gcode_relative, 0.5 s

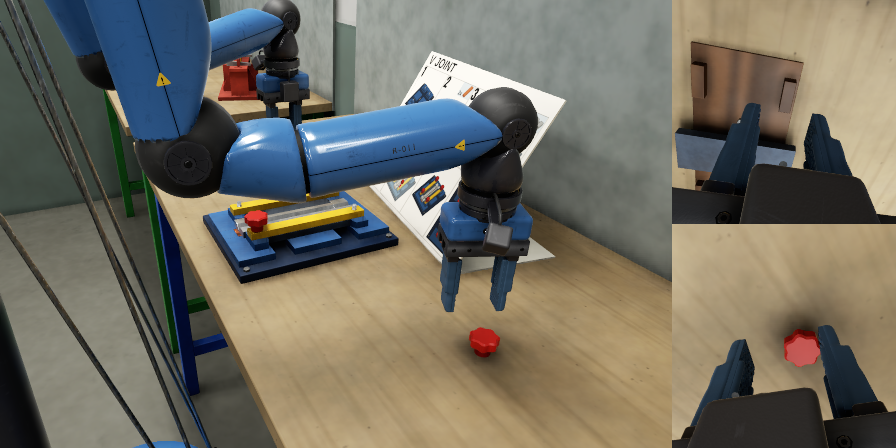R 413 -364 916, 0 1 -100, 84 -55 0, 52. L 491 215 961, 0 0 -100, -99 17 0, 37. Base. Camera -58 -713 1303, 53 72 -45, 81 -59 1

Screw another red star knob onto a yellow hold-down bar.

T1 G91 G1 X-5.2 Y-23.7 Z-11.3 A0.2 B0.2 C8.2 S52.0
